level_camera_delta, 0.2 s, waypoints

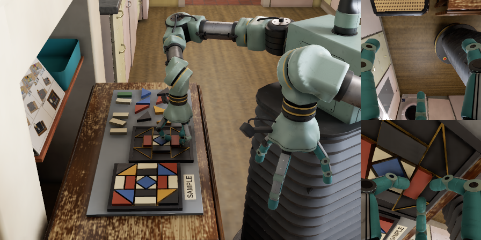R 0 821 1218, 0 100 1, 100 0 2, 35, tips 0 -29 133, 21 13 132, -20 12 132. L 218 547 679, 0 100 0, -51 0 86, 142, tips 0 82 147, 71 -41 147, -71 -41 147. Base. Camera 1600, 1 52 85, 100 -1 0

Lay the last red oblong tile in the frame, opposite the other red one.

R500500500500500500502t500499500i501500500m499500500 L500500500 B500500500
